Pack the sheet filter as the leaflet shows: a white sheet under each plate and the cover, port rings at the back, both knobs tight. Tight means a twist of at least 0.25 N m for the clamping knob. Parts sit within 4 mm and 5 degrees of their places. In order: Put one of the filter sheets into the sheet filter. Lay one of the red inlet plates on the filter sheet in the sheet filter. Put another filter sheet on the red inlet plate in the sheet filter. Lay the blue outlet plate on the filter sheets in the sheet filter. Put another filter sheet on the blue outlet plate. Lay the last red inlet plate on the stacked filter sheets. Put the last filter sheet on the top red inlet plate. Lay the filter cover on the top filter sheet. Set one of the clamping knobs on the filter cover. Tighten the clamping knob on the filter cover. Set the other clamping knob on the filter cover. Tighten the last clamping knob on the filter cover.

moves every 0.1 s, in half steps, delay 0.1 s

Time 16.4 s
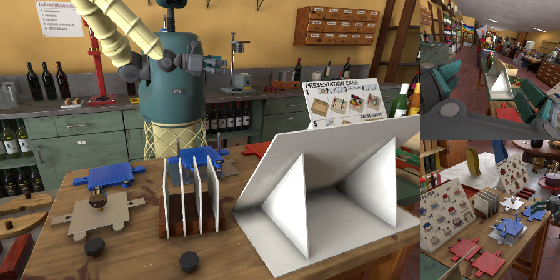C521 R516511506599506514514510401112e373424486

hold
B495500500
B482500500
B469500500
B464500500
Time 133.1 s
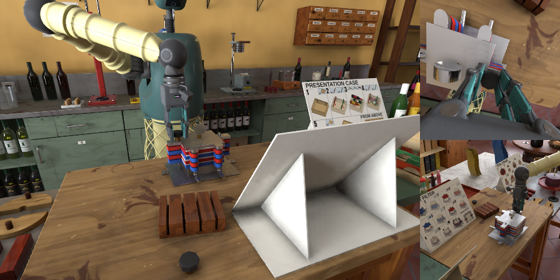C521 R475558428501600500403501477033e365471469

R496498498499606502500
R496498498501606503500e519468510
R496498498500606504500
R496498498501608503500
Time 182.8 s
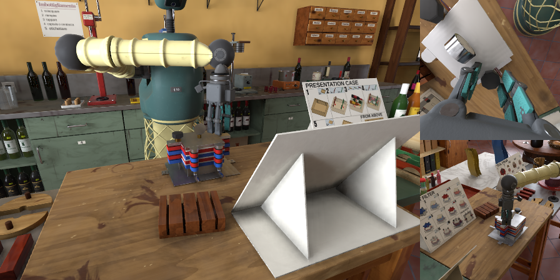C521 R508558440500600500562500579046e390500458

R501500503500596500460e499490502
R500500500498600499490
R498500499498602499490
R498500499500602500490e499490502
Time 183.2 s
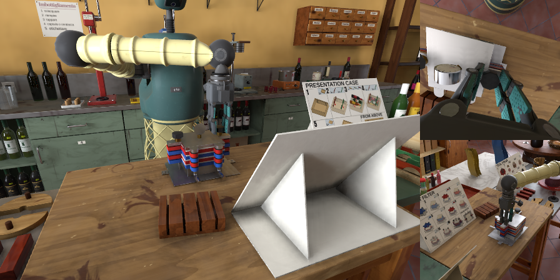C521 R509558440500600500598500518034e390497458

R498500499499600502500
R498500499499600502500
R498500499499600502500
R498500499499600502500e501486503
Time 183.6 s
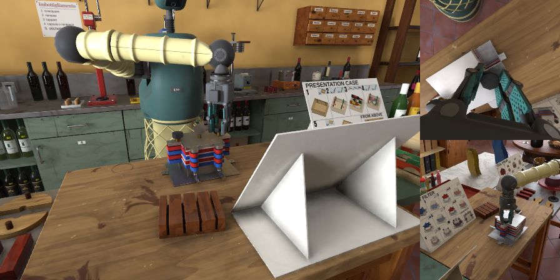C521 R509558440500600500584500445034e390494459

R498500499499602502500
R498500499499602502500
R498500499499600502500
R498500499499600502500e503484504
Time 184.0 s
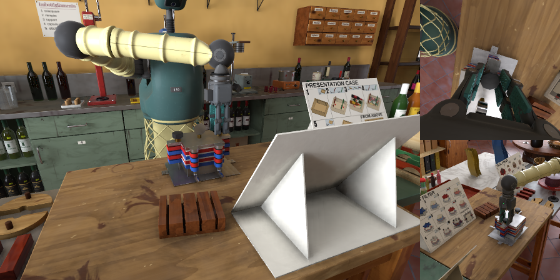C521 R509558440501600501523500403034e390491459

R498500499498600504500
R498498499498602504500
R498498499499604502500
R498498499499606502500
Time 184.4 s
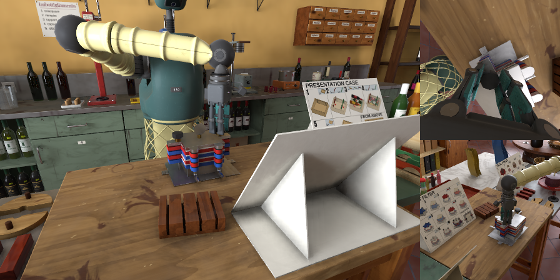C521 R509558440501600501449501414034e391486460

R498498499499606502500e505476507
R498498499498606504500
R498498499498606504500
R498498499498604504500
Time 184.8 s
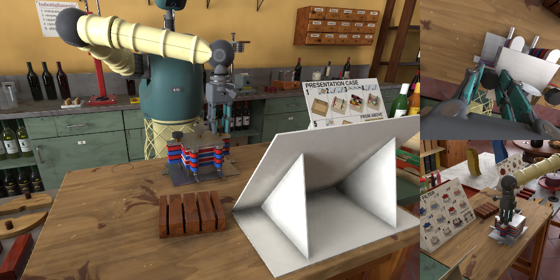C521 R509558440501600501403501477034e392481462

R498498499498604504500e509470509
R496498498498606504500
R496498498498606504500
R496498498498606504500
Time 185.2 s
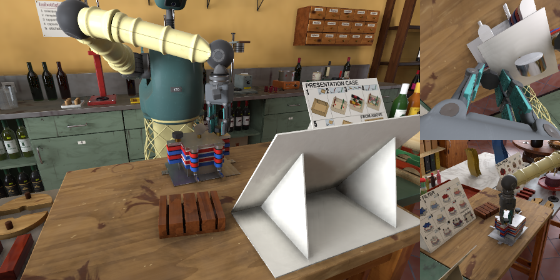C521 R509558440502600501415501553034e393475464

R498498499498606504500e518466514
R496498498500598504500
R496498498500562504500
hold
